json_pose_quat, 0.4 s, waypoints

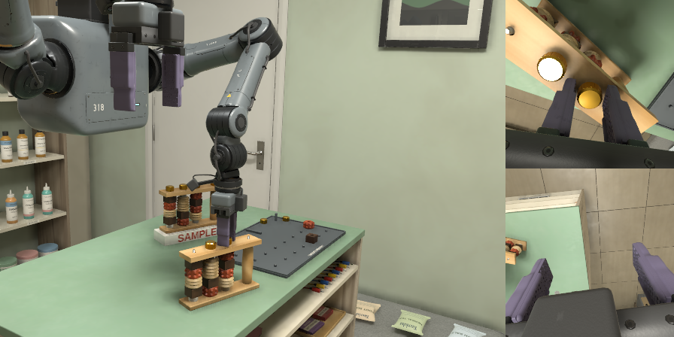R 511 -428 515, 0 0 -100, 0 -100 0, 94. L 390 36 148, 0 0 -100, -12 99 0, 33. Base. Camera 926 -977 563, -41 89 -20, 90 43 4
{"right": {"position": [0.511, -0.428, 0.515], "rotation": [0.000, 1.000, 0.000, 0.000], "gripper": 0.094}, "left": {"position": [0.390, 0.036, 0.148], "rotation": [0.001, -0.061, 0.998, 0.001], "gripper": 0.033}, "base": [0.000, 0.000, 0.000]}

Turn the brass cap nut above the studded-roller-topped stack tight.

{"left": {"position": [0.390, 0.036, 0.150], "rotation": [0.001, -0.120, 0.993, 0.001]}}
